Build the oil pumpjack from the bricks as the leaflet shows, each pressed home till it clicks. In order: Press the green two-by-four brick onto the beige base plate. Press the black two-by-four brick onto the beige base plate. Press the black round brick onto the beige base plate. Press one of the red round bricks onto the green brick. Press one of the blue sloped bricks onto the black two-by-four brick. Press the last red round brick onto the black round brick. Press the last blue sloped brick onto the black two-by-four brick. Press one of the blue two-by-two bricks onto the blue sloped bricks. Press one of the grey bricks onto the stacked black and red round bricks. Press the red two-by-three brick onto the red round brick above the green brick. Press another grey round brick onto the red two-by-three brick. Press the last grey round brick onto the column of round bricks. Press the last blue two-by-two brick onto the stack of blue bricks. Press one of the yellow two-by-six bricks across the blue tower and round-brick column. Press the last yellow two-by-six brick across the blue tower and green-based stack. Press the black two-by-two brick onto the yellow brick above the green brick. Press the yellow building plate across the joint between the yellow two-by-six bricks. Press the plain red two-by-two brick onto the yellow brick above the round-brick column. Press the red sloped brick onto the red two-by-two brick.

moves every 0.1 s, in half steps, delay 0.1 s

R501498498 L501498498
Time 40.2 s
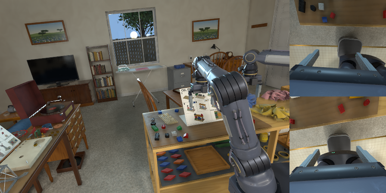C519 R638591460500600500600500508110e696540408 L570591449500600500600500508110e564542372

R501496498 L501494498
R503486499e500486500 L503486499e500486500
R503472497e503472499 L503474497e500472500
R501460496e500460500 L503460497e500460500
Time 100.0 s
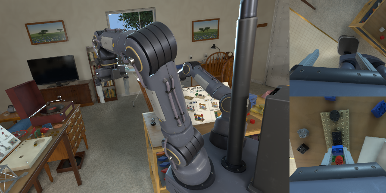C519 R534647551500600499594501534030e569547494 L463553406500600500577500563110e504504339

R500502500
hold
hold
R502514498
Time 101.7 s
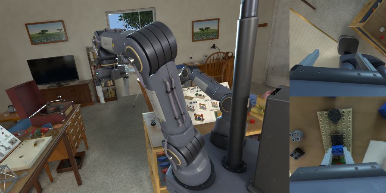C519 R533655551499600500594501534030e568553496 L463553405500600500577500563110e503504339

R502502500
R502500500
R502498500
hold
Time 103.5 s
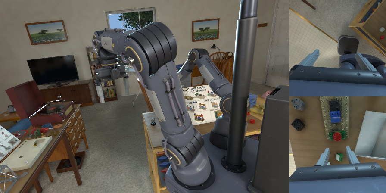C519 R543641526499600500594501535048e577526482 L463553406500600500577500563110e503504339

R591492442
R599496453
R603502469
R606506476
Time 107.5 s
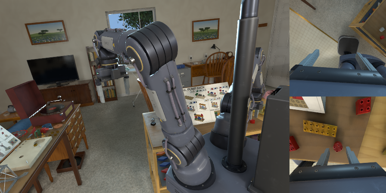C519 R685655509500600500595500532048e648535475 L464553406500600500577500563110e503504339

R500524500500506500460
R500514498500500500460
R500506498500500500460
R500502498
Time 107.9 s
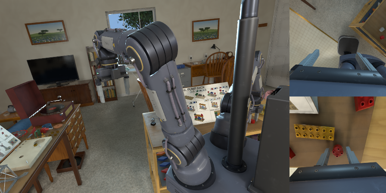C519 R685661509500600500597500525048e650540478 L464552406500600500577500563110e503504339

R498498498502500500460
R498498498502500500468
R500498498500500500500
hold
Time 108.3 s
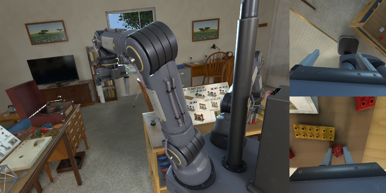C519 R684661509500600501597500525031e650540478 L464553406500600500577500563110e503504339

hold
R500482498
R498466496
R482446488
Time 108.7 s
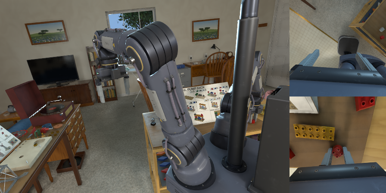C519 R685660509500600500597500525030e650539478 L464553406500600500577500563110e503504339

R461436477
R435440462500498500500
R415460448500496500500
R404470442500494500500
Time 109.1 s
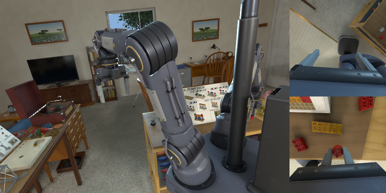C519 R677649505500600500597500525030e643528472 L464553406500600500577500563110e503504339

R404476442
R408480445498496502500
R415482450498496502500
R428484459
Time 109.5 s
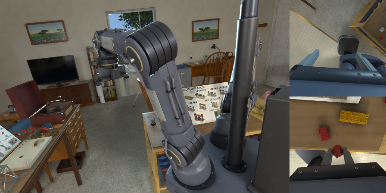C519 R657644493500600500596500529030e634516464 L463553406500600500577500563110e503504339

R443488467500498500500
R465492476
R478494485
R491496493
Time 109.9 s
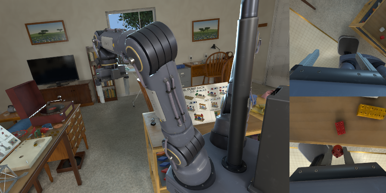C519 R644641486500600500595500530030e629511458 L463553406500600500577500563110e503504339

R498500496
R500500498
hold
hold
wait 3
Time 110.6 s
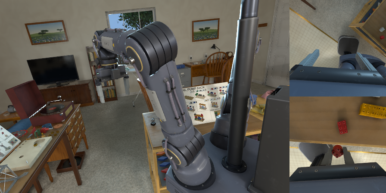C519 R643641485500600500595500530030e628510458 L463553406500600500577500563110e503504339

R502500500
hold
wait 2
B501501499
B502506496
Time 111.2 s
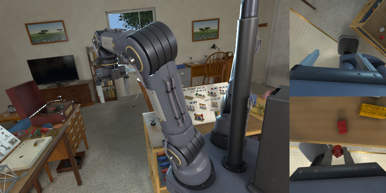C519 R643641485500600500595500530030e629511458 L463553406500600500577500563110e503504339

B505512491
B508518487
B511525483
B514531479
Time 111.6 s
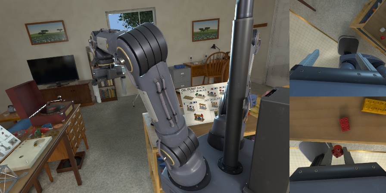C519 R641641482500600500596500527030e626511455 L458552407500600500579500561110e498504339

B517535476
B519541472
B521546468
B524551464
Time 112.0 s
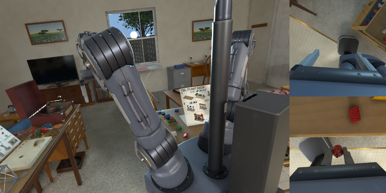C519 R631641472500600500598500520030e615511447 L444552412500600500584500555110e479504341

B526554463
R500500500 B528559459
B529560458
B530563456
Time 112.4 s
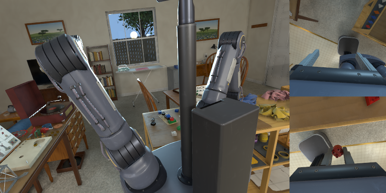C519 R615641459500600500600500508030e597511436 L422553420500600500589500545110e450504346

B531566454
B532568453
B532566454
B533567453
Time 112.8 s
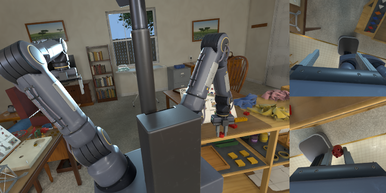C519 R595641445500600500600500495030e575511426 L399553433500600500595500533110e417504356

B533567453
B531564455
B531564455
B528560458
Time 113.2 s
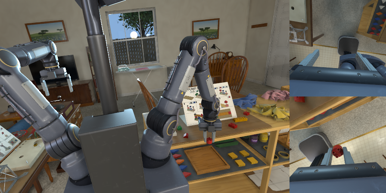C519 R573641435500600500598500481030e550511419 L377553450500600500598500519110e384504371

B528558459
B525553463
B524551464
B522547467
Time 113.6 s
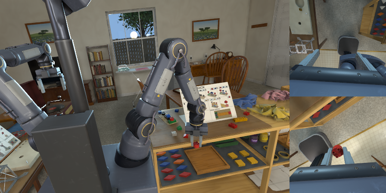C519 R554641429500600500595500470030e528511415 L361553467500600500600500508110e358504387

B519541472
B516535476
B514530479
B511525483
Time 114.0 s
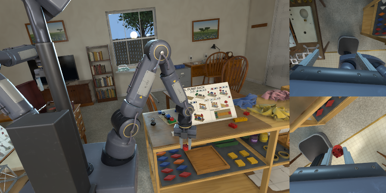C519 R539641426500600500593500462030e512511414 L350553480500600500600500499110e340504401

B508518488
B505512492
B503506496
hold
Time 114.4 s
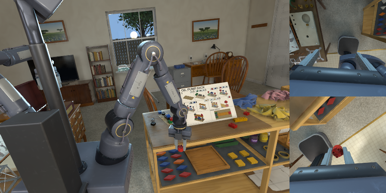C519 R533641425500600500591500459030e504511414 L346553485500600500600500496110e332504409

hold
hold
hold
hold
B503500501
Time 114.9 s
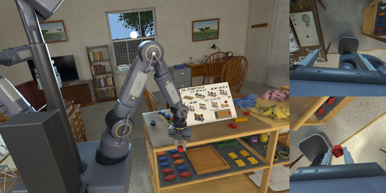C519 R534641425500600500591500459030e504511414 L346553485500600500600500496110e332504409

B510499503
B519498506
B528497508
B537496511
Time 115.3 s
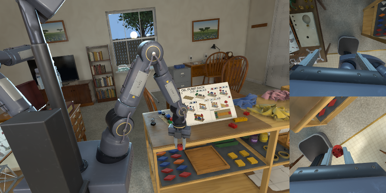C519 R534641429500600501592500460030e504511419 L346552488500600500600500497110e332504412

B545496513
B550495515
B555495517
B560494519
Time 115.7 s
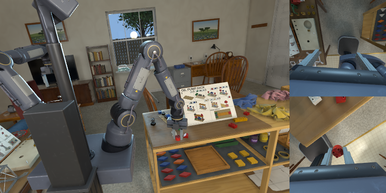C519 R535641453500600500593500463030e506511441 L345552504500600500600500501110e334504427

B566494520
B571494521
B572494521
B572493522
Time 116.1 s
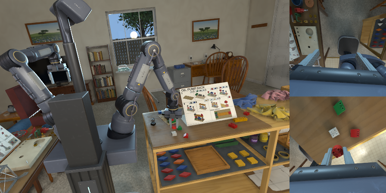C519 R535641487500600500595500469030e506511473 L342552527500600500600500506110e335504450

B571493522
B569494521
B568494520
B563494519
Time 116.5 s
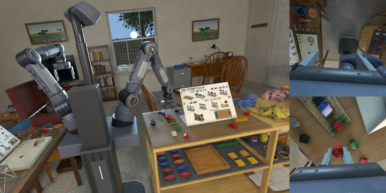C519 R532641525500600500597500475030e505511509 L337552553500600500599500513110e336504475

B557495517
B551495515
B545496514
B539496512
